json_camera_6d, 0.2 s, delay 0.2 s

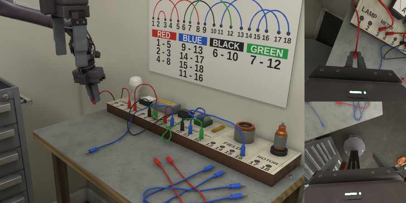R -158 -92 641, 0 94 34, 52 29 -80, 110. L -217 -12 1256, 17 88 43, 90 5 -44, 12. Base. Camera 512, 0 -94 -34
{"right": {"position": [-0.158, -0.092, 0.641], "rotation": [0.853, -0.175, 0.492, 0.522, 0.291, -0.802], "gripper": 0.110}, "left": {"position": [-0.217, -0.012, 1.256], "rotation": [0.412, -0.463, 0.785, 0.895, 0.046, -0.443], "gripper": 0.012}, "base": [0.000, 0.000, 0.000]}

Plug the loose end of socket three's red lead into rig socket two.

{"right": {"position": [-0.157, -0.091, 0.642], "rotation": [0.853, -0.174, 0.492, 0.522, 0.291, -0.802], "gripper": 0.110}, "left": {"position": [-0.166, -0.041, 1.281], "rotation": [0.344, -0.886, 0.310, 0.815, 0.119, -0.567], "gripper": 0.000}, "base": [0.000, 0.000, 0.000]}
